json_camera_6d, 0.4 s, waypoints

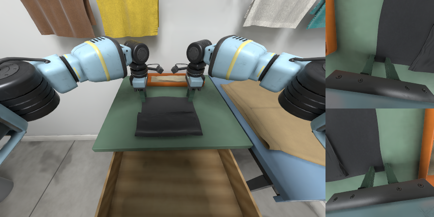R 133 -58 540, 0 71 70, -1 -70 71, 30. L -93 -56 537, 1 70 71, 0 71 -70, 31. Base. Head 0 45. Camera 1155, 0 -71 -71
{"right": {"position": [0.133, -0.058, 0.540], "rotation": [-1.000, 0.008, -0.012, -0.014, -0.700, 0.714], "gripper": 0.030}, "left": {"position": [-0.093, -0.056, 0.537], "rotation": [1.000, -0.008, -0.004, 0.003, 0.712, -0.702], "gripper": 0.031}, "base": [0.000, 0.000, 0.000], "head": [-0.002, 0.786]}

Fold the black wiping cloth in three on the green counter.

{"right": {"position": [0.133, -0.055, 0.544], "rotation": [-1.000, 0.008, -0.012, -0.014, -0.700, 0.714], "gripper": 0.030}, "left": {"position": [-0.093, -0.053, 0.541], "rotation": [1.000, -0.008, -0.004, 0.003, 0.712, -0.702], "gripper": 0.031}, "base": [0.000, 0.000, 0.000], "head": [-0.003, 0.783]}
